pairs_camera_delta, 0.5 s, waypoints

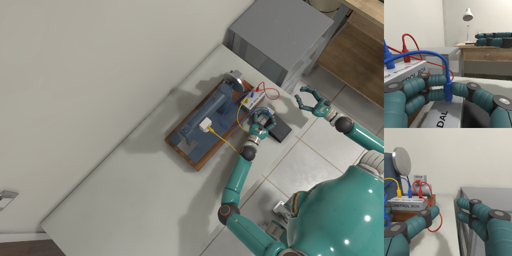R 509 -161 1456, -75 -62 21, 65 -75 13, 26, tips 0 -22 145, 12 22 147, -12 21 147. L 366 -78 1498, 47 -84 26, 88 46 -10, 5, tips 0 12 129, 12 -10 130, -12 -10 130. Base. Camera 2295, -6 -31 -95

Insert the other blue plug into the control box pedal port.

R: position x=+0 y=-1 z=+1 rotation rx=+0.0 ry=+0.0 rz=+0.0 grip=+1 thumb thumb_x=+0 thumb_y=+0 thumb_z=+0 index index_x=+0 index_y=+0 index_z=+0 middle middle_x=+0 middle_y=+1 middle_z=+0 | L: position x=-1 y=+8 z=+17 rotation rx=-1.8 ry=-0.9 rz=-0.1 grip=-5 thumb thumb_x=+0 thumb_y=-15 thumb_z=-11 index index_x=+0 index_y=+14 index_z=-8 middle middle_x=+0 middle_y=+14 middle_z=-8 | base forward=+0 left=+0 turn_left=+0.0
